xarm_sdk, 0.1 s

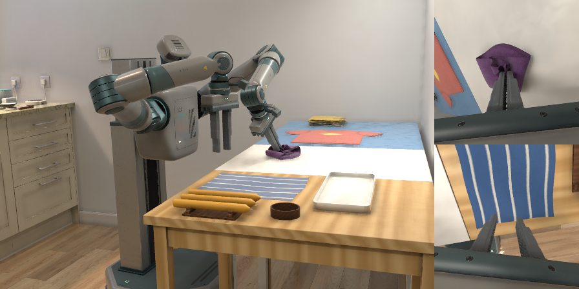R 480 -412 911, 0 0 -100, -25 -97 0, 40. L 528 -17 842, 15 57 -81, -20 -78 -59, 3. Base. Camera 1095 -1724 1183, -43 89 -18, 90 43 -3
right.set_servo_cartesian([480.1, -411.8, 911.4, 179.9, -0.1, -14.7])
right.set_gripper_position(267)
left.set_servo_cartesian([527.8, -17.3, 842.4, -143.8, -0.1, -14.6])
left.set_gripper_position(22)
base.move(0.0, 0.0, 0.0)

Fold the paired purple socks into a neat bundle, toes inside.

right.set_servo_cartesian([479.9, -412.0, 911.2, 179.9, -0.1, -14.7])
left.set_servo_cartesian([528.0, -17.1, 842.4, -143.8, 0.0, -14.6])
left.set_gripper_position(114)
